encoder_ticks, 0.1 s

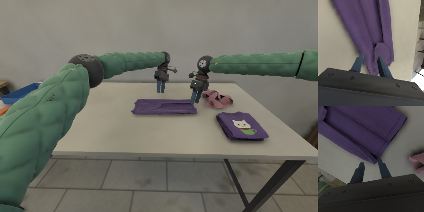R joints 112 46 -114 97 -60 81 5, 787 -238 69, -19 20 -96, 60 -75 -27, 39. L joints 102 3 -109 48 125 -110 -82, 912 -46 80, -48 12 -87, -70 55 46, 39. Torso joints 462. Base. Camera 154 -7 442, 85 -3 -53, -4 -100 0
3324,2572,753,3147,1364,2964,2103,39,3205,2085,803,2593,3471,800,1118,39,462,0,0,2048

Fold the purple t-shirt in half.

3345,2582,738,3184,1326,2927,2211,39,3212,2066,799,2591,3467,821,1050,39,461,0,0,2048
